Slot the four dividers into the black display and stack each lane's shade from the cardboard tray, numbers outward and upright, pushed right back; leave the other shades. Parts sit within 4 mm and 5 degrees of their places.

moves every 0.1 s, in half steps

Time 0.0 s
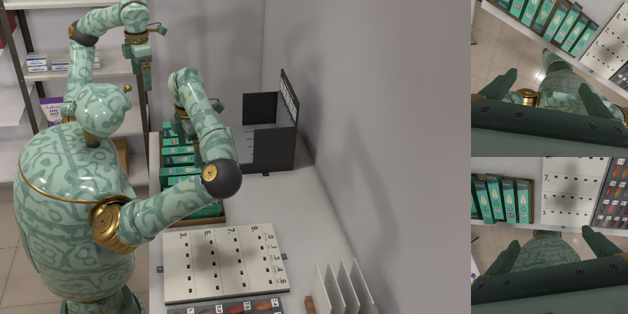C537 R465703522500600500544500410110e488672457 L425679582501600500545500411110e374657620

hold
hold
L500502500497498501500
L502506501494496500500
L506510500489494500500
R498498499 L508514501487492501500
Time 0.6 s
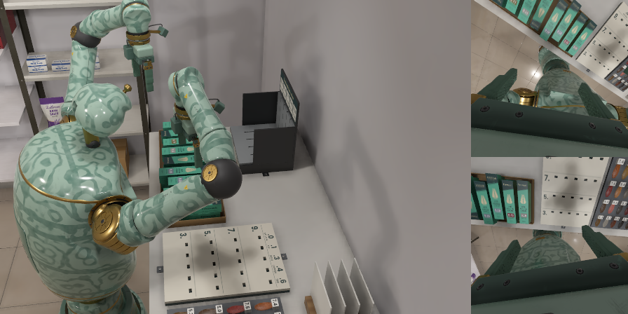C537 R465703522500600500544500410110e488672457 L426681582500600494548495412110e375659622

L510518502481488504500
L513522501477484504500
L513524499473480504500
L514524497467476507500
L512522496461472511500
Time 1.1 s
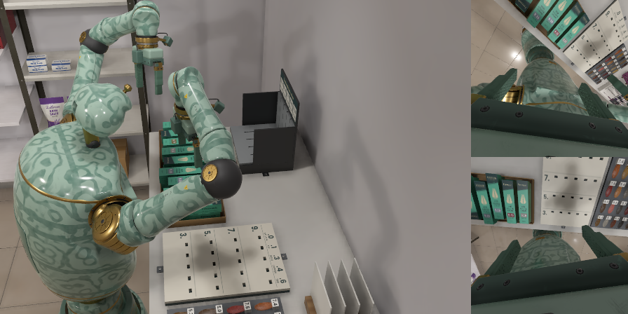C537 R465703521500600500544500410110e488672457 L430688582499595468564477427110e378669632

L512522496458466514500e504564545
L512520496454462519500e502572544
L513516494449456525500e495576541
L512510496447452531500e485578537
L511504500442448538500e476580534
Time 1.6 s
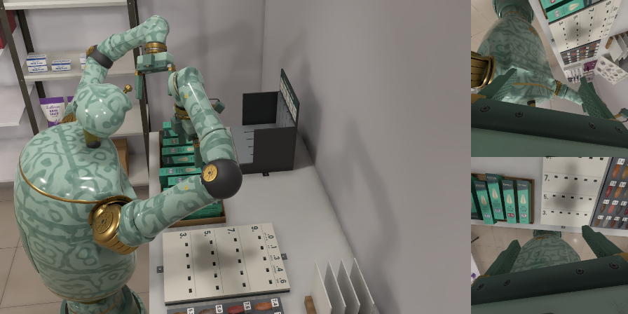C537 R465703522500600500544500410110e488672457 L433692581501570429592471474110e377688643

L512496507439446545500e468580528
L516490515437444553500e457578522
L518488524434444560500e449570515
Re500500500 L519484533431446567500e440564506
L521482545429448571500e436556499
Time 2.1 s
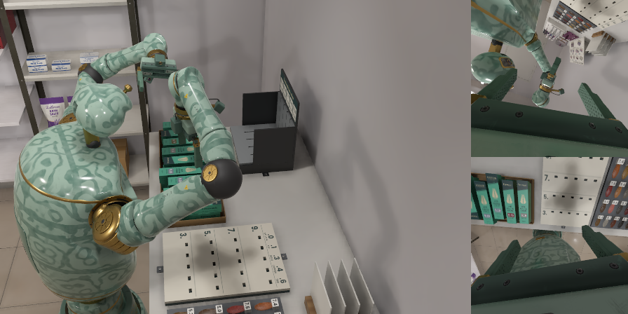C537 R465703522500600500544500410110e488672457 L438689587523521405592529528110e364708648

L522484554430450576500e430544492
L525488563426452579500e429530485
L526494570425456578500e428516481
L528502577420458578500
L526508581419460576500
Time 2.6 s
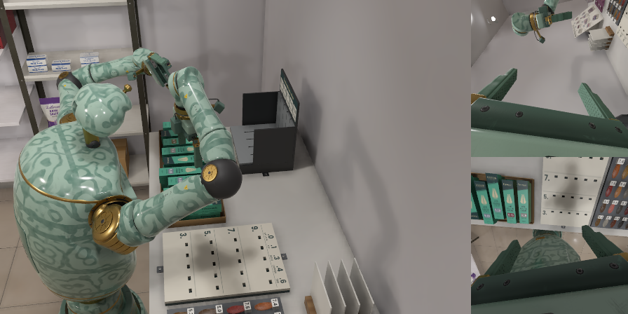C537 R465703522500600500544500410110e488672457 L445688606562486422530595507110e345715644

Re500500500 L524516582420464572500e439482474
L522524582422466568500e446468473
L520532576423466566500e453456471
L515536572425466559500e462454472
L513540565430466552500e469456475
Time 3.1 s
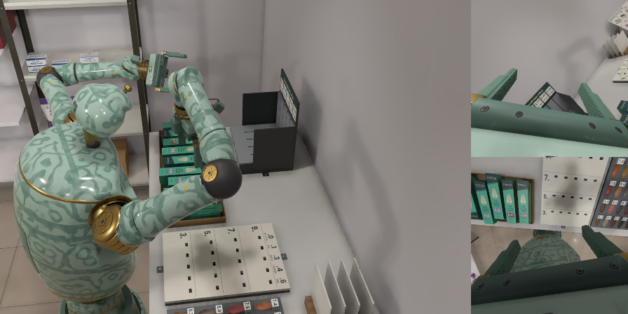C537 R465703522500600500544500410110e488672457 L451696627591490460482577439110e331707637

L509542559434468547500e479450477
L506546552438468543500
L503546546444468538500
L501542537451472532500
L498540532457474528500
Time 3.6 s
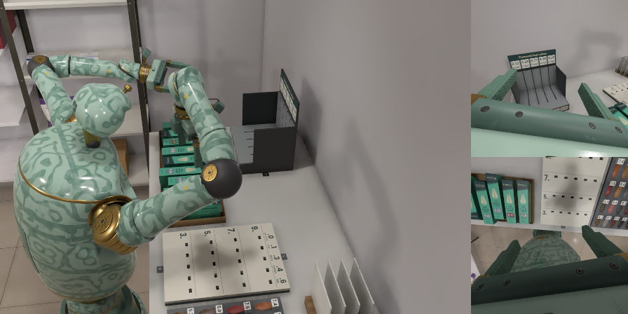C537 R465703522500600500544500410110e488672457 L452708640599511489486526404110e328693631

L498538527465476525500
L498532521471478519500
L497526514477482515500
L496520509482486512500
L498512506488492508500
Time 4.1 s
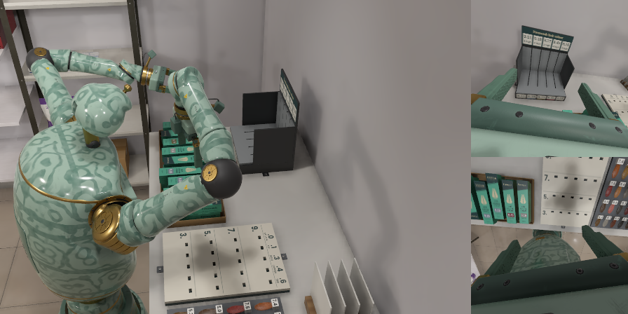C537 R465703522500600500544500410110e488672457 L452716645597525502501501400110e330685629

L499506504494496504500
hold
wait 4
L499498497
hold
L498498499
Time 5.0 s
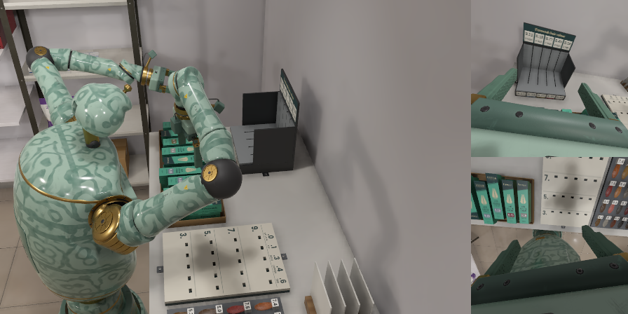C537 R465703522500600500544500410110e488672457 L452716645596526502502500400110e330684628

hold
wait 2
L503496503501498498500
L509494510503494497500
L517490517503492497500
L521488523505488498500
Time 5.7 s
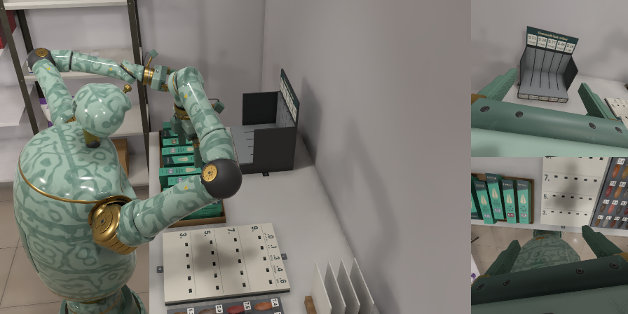C537 R465703522500600500544500410110e488672457 L454715648597524506506502400110e331686630

L524492527504484500500e513538527
L525496529503482503500e516550532
L522506526503486510500e520552531
L517516517501490515500e523558530
L511524504498498521500e523564528
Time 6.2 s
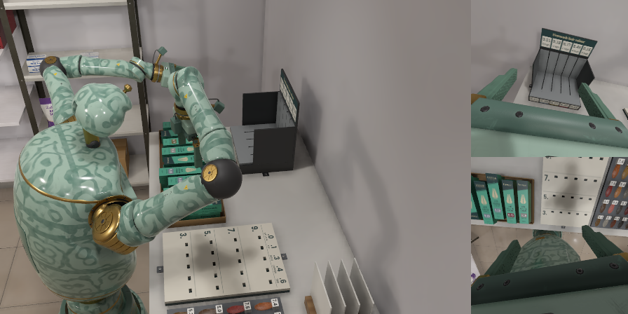C537 R465703522500600500544500410110e488672457 L460716655593530520519506402110e337699638

L505532487494506526500e528566526
L499534470494516528500e528566522
L494534455494528528500
L487528446493536523500
L481518443493538517500e519550507
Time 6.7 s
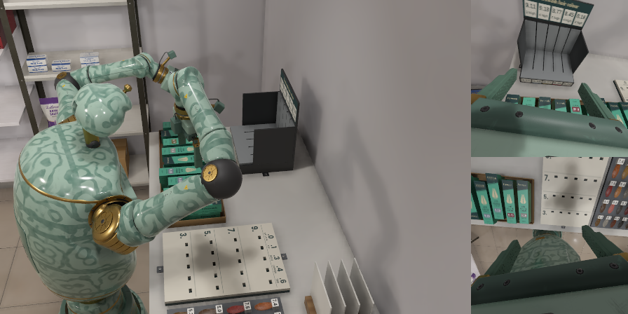C537 R465703522500600500544500410110e488672457 L459725646585553501499503400110e343716644

Re500500500 L479510444496540511500e521558506
L482506452497536507500e520548504
L480498462499528504500e511528500
L485502473497520501500
L494500489500510500500
